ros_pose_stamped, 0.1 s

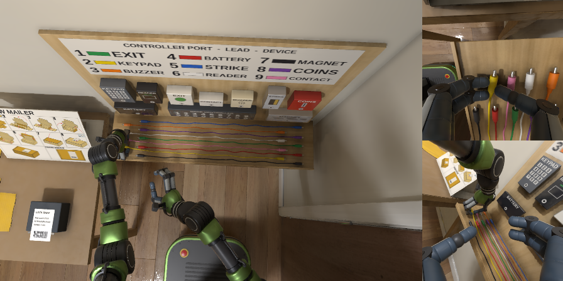R 498 190 171, 75 63 -21, 57 -45 69, 48, tips 0 -33 129, 12 32 131, -12 32 131. L 629 350 6, 0 0 -100, 99 -13 0, 6, tips 0 11 128, 12 -13 131, -12 -12 130. Base. Camera 394 -37 1268, 22 3 -98, 5 -100 -2
right_pose: {position: {x: 0.4985, y: 0.1903, z: 0.1712}, orientation: {x: 0.574, y: 0.524, z: 0.628, w: 0.027}}
right_gripper: {position: 0.0480}
right_thumb: {thumb_x: 0.0000, thumb_y: -0.0330, thumb_z: 0.1293}
right_index: {index_x: 0.0115, index_y: 0.0321, index_z: 0.1309}
right_middle: {middle_x: -0.0115, middle_y: 0.0321, middle_z: 0.1309}
left_pose: {position: {x: 0.6294, y: 0.3500, z: 0.0057}, orientation: {x: -0.753, y: -0.659, z: -0.001, w: 0.000}}
left_gripper: {position: 0.0065}
left_thumb: {thumb_x: 0.0000, thumb_y: 0.0114, thumb_z: 0.1283}
left_index: {index_x: 0.0115, index_y: -0.0128, index_z: 0.1307}
left_middle: {middle_x: -0.0115, middle_y: -0.0115, middle_z: 0.1305}
base: {forward: 0.0000, left: 0.0000, turn_left: 0.000}

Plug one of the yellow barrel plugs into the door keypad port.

right_pose: {position: {x: 0.4984, y: 0.1902, z: 0.1712}, orientation: {x: 0.574, y: 0.524, z: 0.628, w: 0.026}}
right_thumb: {thumb_x: 0.0000, thumb_y: -0.0331, thumb_z: 0.1293}
right_index: {index_x: 0.0115, index_y: 0.0322, index_z: 0.1308}
right_middle: {middle_x: -0.0115, middle_y: 0.0322, middle_z: 0.1308}
left_pose: {position: {x: 0.6287, y: 0.3496, z: 0.0121}, orientation: {x: -0.752, y: -0.659, z: -0.001, w: 0.001}}
left_gripper: {position: 0.0028}
left_thumb: {thumb_x: 0.0000, thumb_y: 0.0094, thumb_z: 0.1274}
left_index: {index_x: 0.0115, index_y: -0.0104, index_z: 0.1298}
left_middle: {middle_x: -0.0115, middle_y: -0.0100, middle_z: 0.1298}
base: {forward: -0.0001, left: 0.0000, turn_left: 0.000}
